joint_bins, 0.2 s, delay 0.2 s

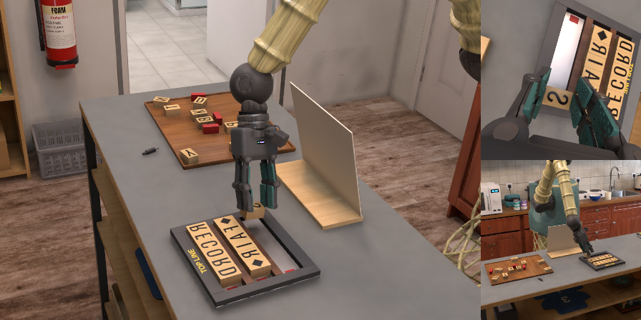R joints 143 3 -9 111 50 -37 43, 723 -226 75, 15 40 -90, 99 -10 12, 41. Torso joints 585. Base. Camera 1303 588 752, -47 -72 -51, -85 53 4

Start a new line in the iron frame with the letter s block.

127 129 129 128 129 130 127 70 128 128 128 128
